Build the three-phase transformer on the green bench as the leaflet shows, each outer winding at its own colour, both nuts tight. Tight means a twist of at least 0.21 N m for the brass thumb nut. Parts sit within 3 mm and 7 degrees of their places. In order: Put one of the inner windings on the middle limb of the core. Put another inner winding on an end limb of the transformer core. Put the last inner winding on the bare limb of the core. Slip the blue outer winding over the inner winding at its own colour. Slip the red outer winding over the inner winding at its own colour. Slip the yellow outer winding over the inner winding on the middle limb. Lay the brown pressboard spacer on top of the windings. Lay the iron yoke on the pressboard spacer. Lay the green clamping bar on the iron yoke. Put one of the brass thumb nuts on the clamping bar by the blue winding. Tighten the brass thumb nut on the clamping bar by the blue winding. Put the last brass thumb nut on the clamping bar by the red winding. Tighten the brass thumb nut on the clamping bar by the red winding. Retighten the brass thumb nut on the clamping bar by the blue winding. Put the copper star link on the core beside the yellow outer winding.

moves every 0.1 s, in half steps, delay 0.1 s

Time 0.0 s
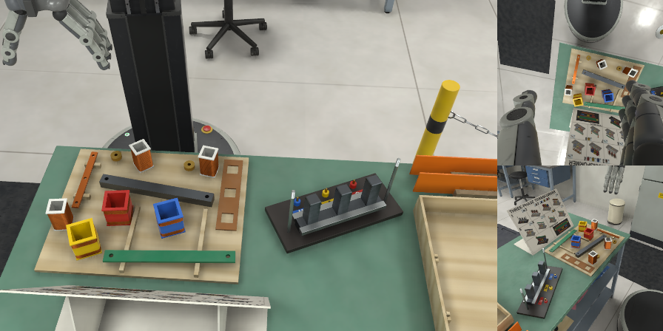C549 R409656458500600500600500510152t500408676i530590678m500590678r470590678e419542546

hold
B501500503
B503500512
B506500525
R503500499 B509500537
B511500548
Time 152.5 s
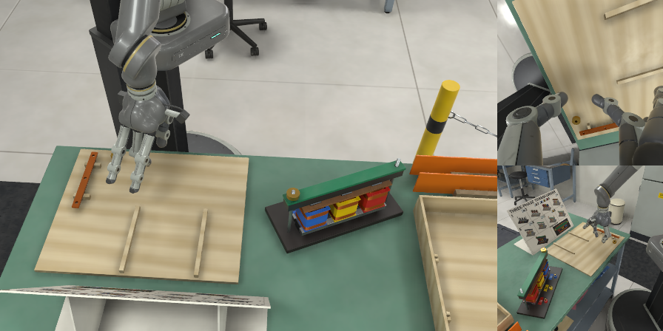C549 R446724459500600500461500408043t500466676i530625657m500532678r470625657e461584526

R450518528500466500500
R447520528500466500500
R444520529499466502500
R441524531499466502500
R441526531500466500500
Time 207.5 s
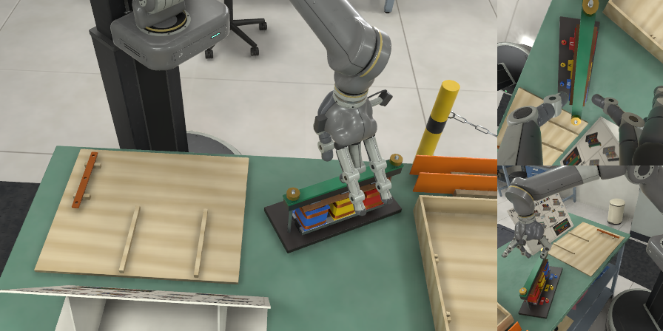C549 R547699425500600500552500415042t500466676i530625657m500532678r470625657e492607504

R465500485500406500500
R461500483500406500500
R457502483499406502500
R455506482499410502500
R452514479500428500500
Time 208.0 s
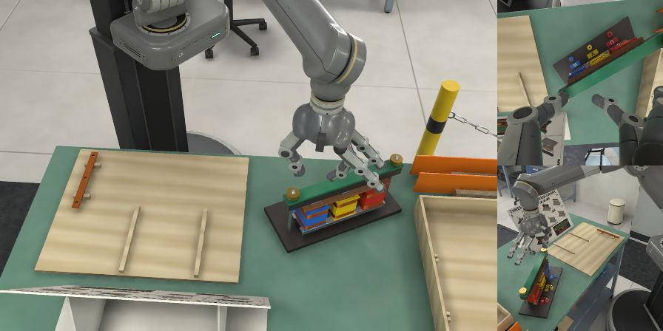C549 R536699420500600500599500489042t500466676i530625657m500532678r470625657e482605499

R450524478502450501500
R463534484500474500500
R479542492
R492534497
R498520499
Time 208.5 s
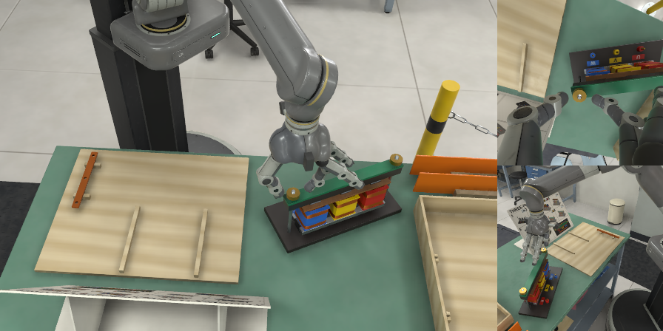C549 R526708416500600500598500521042t500466676i530625657m500532678r470625657e476606495

R500510500
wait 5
R500500500
hold
hold
R499502502t500508500m500492500
R499502502502502501500t500512500m500488500
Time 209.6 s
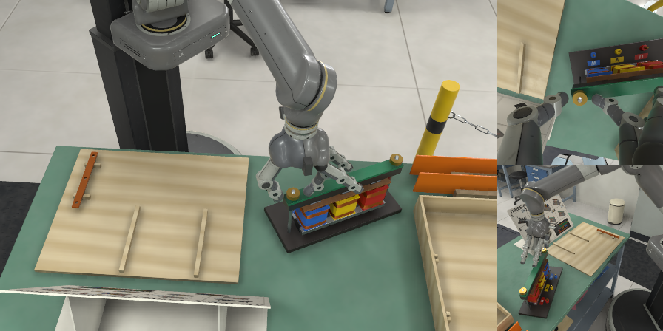C549 R526710416500600500598500520040t500468676i530625657m500531678r470625657e476606495

Rt500512500m500488500
Rt500503499m500496499r500499501
Rt500510496i500495504m500485494r500495505
Rt500519492i500493506m500472487r500493506
Rt500523490i500492506m500465483r500493506
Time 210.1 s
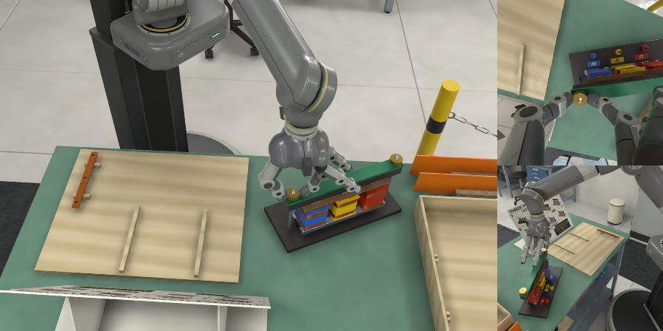C549 R526710416500600500598500520021t500477675i530621660m500521677r470621660e476607494

R500498500500506500500i500492506m500467484r500492506
R500498500500530500500t500523491i500492506m500466484r500492506
R500498500500556500500i500492505r500492506
R500498500500574500500i500492505r500492505
R500498500500586500500i500492505r500492505
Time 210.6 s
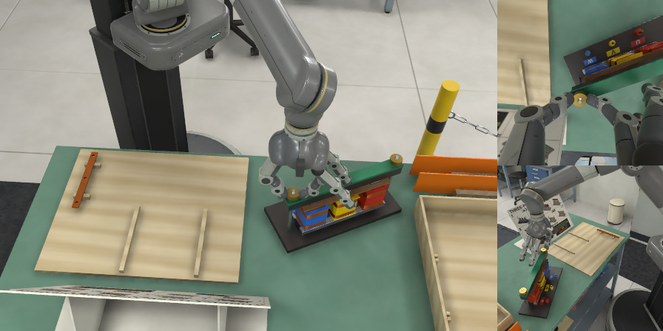C549 R526710416500600501598500482019t500478675i530608669m500520677r470610669e479607495

R500498500500590500500i500492505r500494504
R500498500499588502500i500492505r500493504
R500498500499582502500i500491504r500495502
R502498501500568500500r500498501
R502498501500540500500t500523490i500496502r500497501
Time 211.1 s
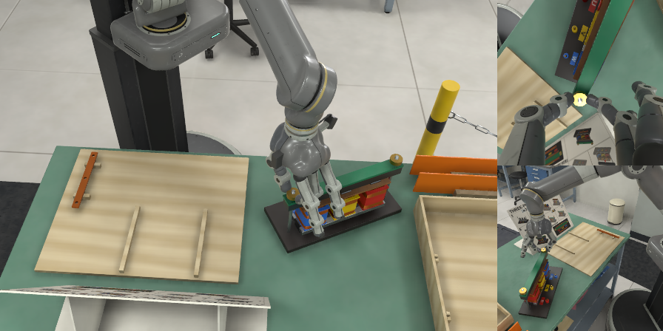C549 R526710416500600500557500418019t500477675i530596675m500520677r470600674e484607498

Rr500496502
hold
hold
R500500500500518500500i500499500r500498501
R500500500500536500500
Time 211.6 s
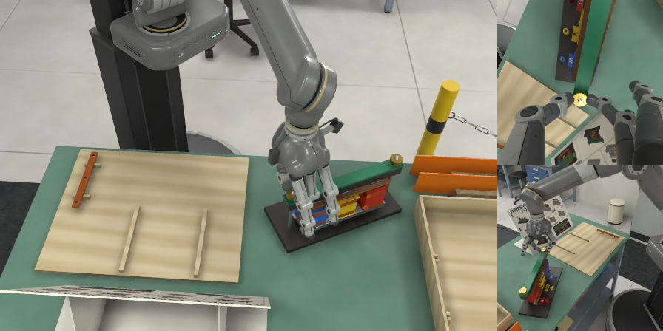C549 R526710416500600500548500412019t500477675i530595676m500520677r470597676e484607499

R500500500500542500500
R500500500500540500500
R500500500500526500500
hold
hold
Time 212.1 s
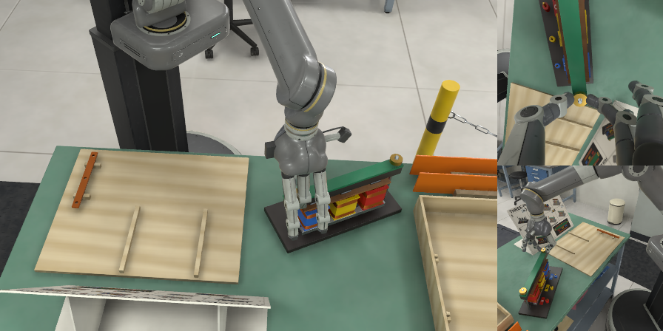C549 R526710416500600500523500403019t500477675i530594676m500520677r470596676e486607500

R498500499500518500500
R500500500500536500500
R500500500500542500500
R500500500500540500500
R500500500500526500500
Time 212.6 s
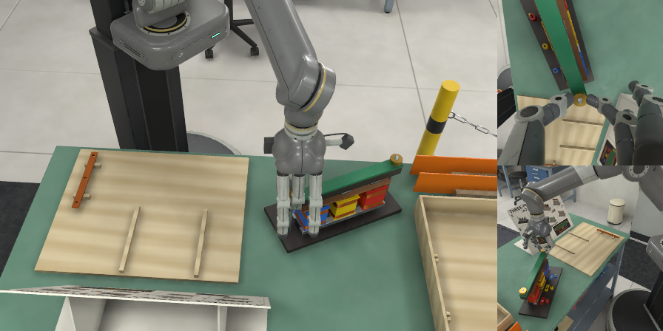C549 R526710416500600500496500400020t500477675i530594676m500520677r470596676e488607501

hold
hold
R500500500502520501500
R500500500502538501500
R500500500500542500500
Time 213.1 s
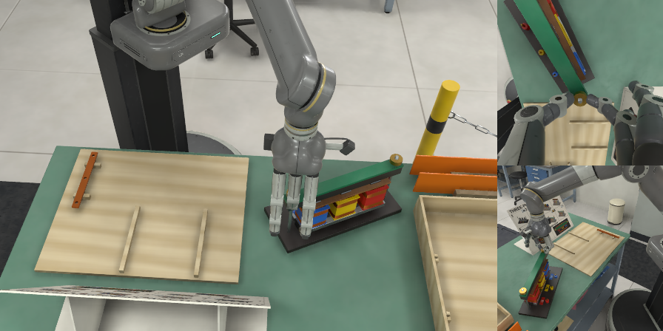C549 R526710416500600500483500401020t500477675i530594676m500520677r470596676e489607501

R500500500500540500500
R500500500500526500500
R500500500500512500500
hold
hold
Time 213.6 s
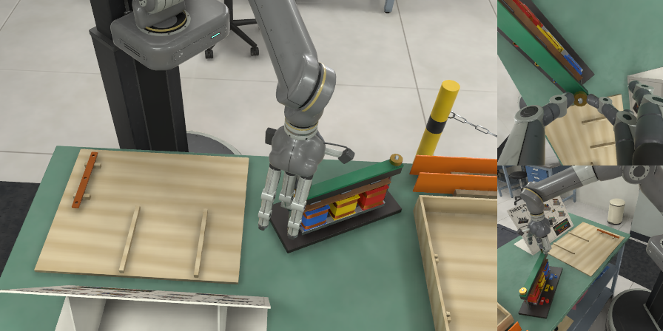C549 R526710416500600500462500407021t500477675i530594676m500521677r470596676e490608502

R498500499500520500500
R498500499500538500500
R498502499502544501500
R494502501502540501500
R492502505502526501500
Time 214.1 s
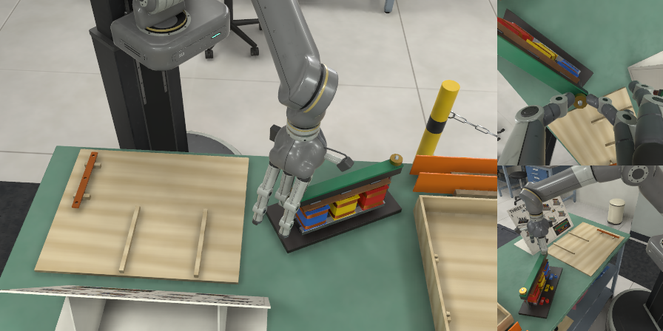C549 R527710415500600500441500419019t500479675i530594676m500520677r470596676e492608503

R492502505t500520492m500468485r500499500
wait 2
Rt500515495m500472488
Rt500496504i500499500m500494500r500499500
Rt500464509i500498501m500522507r500497501
Rt500439504i500497502m500558504r500497502
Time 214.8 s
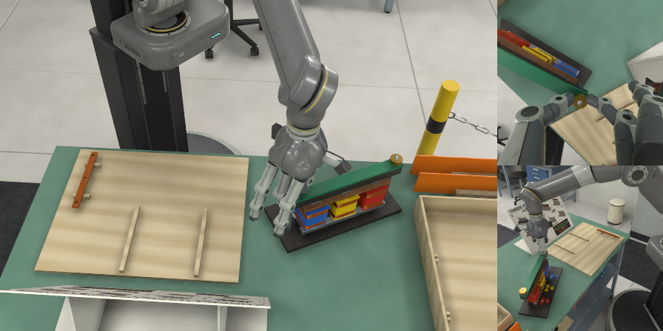C549 R527710415500600500435500424020t500477676i530594676m500521678r470594676e493609503

Rt500442501m500564499
R504514505t500458495r500498501
Rt500478493m500522494
Rt500485495
Rt500490496
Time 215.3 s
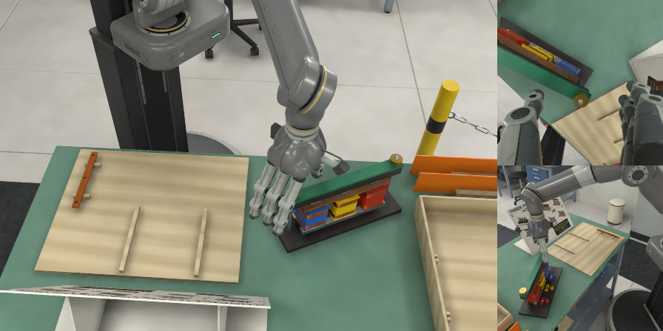C549 R527710416500600501435501424146t500417680i530591678m500586680r470590678e493609503

R499494497
R498480499
R483472504t500507500i500491500m500492500r500492500
R462474512500502500500t500511500i500488500m500489500r500488500
R436486519500508500500t500511499i500490499m500489499r500489499
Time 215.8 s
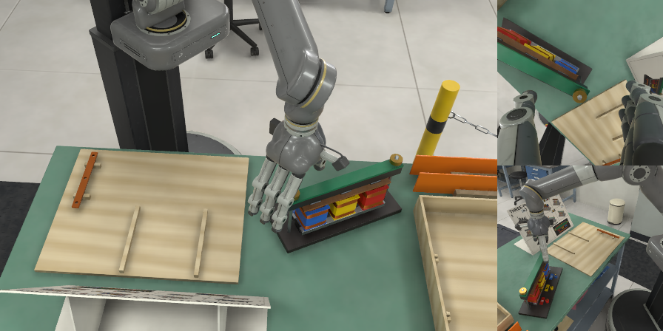C549 R524706417500600500435500424150t500412677i530585679m500585679r470585679e490605505

R413502526499514502500t500509499i500490499m500490499r500490499
R401514531501518503500t500507499i500489499m500489499r500489499
R398520531501520503500t500507500i500488500m500488500r500488500
R400524532501522503500t500507500i500488500m500488500r500487500
R400526532500524504500t500507499i500487500m500487500r500487500
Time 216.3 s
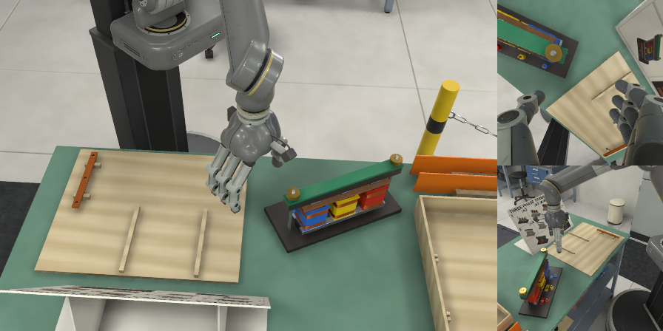C549 R502708423499600500425499434121t500424676i530569678m500569678r470569678e483597511

R400526532500526504500t500508499i500488500m500488500r500487500
R398524531500526504500t500509500i500488500m500488500r500487500
R399524529500526504500t500510500i500488500m500488500r500487500
R401526531500528504500t500510500i500488500m500488500r500488500
R401526531500528504500t500511500i500488500m500488500r500488500
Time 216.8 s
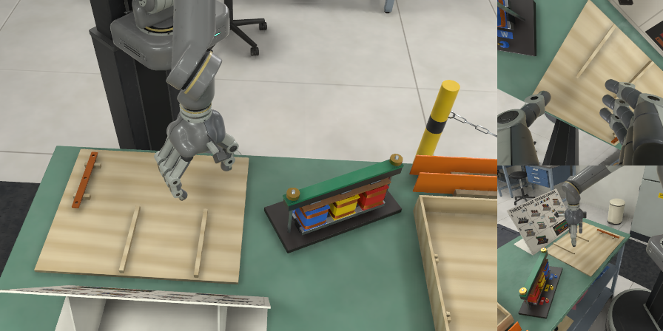C549 R474715432496600500411497454092t500435676i530551678m500550678r470549678e475592515

R398526531500528504500t500511500i500488500m500488500r500488500
R400526532500528504500t500511500i500488500m500488500r500488500
R401524531500528504500t500512500i500488500m500488500r500488500
R401524531500526504500t500512500i500488500m500489500r500490500
R401526531498524503500t500512500i500495500m500495500r500495500
